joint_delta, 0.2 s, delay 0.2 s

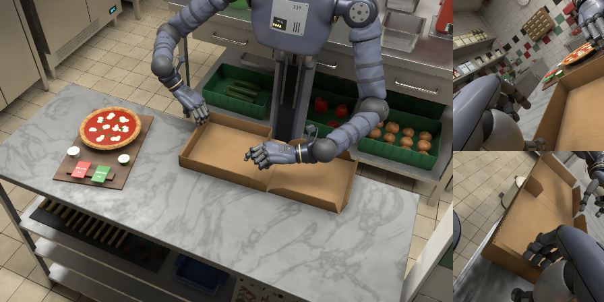R joints 14 47 -17 111 83 -84 -58, 407 -222 67, 2 3 -100, 2 100 3, 43, tips 15 18 124, 21 76 126, 4 75 124, -12 77 122, -28 79 109. L joints 23 25 -24 89 97 -52 -65, 550 58 92, 21 -61 -77, -29 71 -64, 29, tips 15 -16 124, 15 -78 125, 6 -43 74, -10 -40 66, -21 -39 60. Torso joints 769. Base. Camera 1467 342 1149, -64 -26 -72, -39 92 1

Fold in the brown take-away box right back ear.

R503494482484480497499508t500501500i500500499m499515506r500500500 L533457520370504514409501t500500500i500501500m500500500r500500501l500499500 T499 B500500500
